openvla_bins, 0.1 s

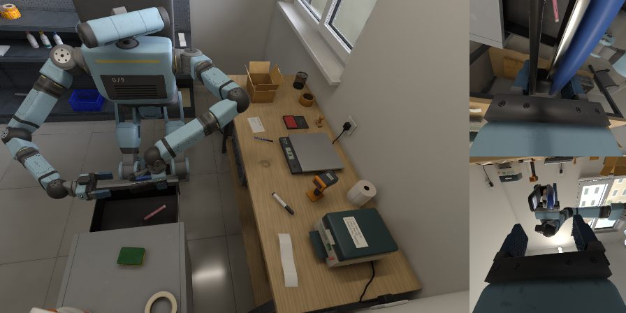R -518 114 946, 96 -7 28, -25 -71 66, 80. L -319 106 1002, -10 61 79, -30 -77 56, 50. Camera 1207, 11 -61 -79

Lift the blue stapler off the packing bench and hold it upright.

126 132 128 136 134 132 217 114 132 122 127 135 137 110
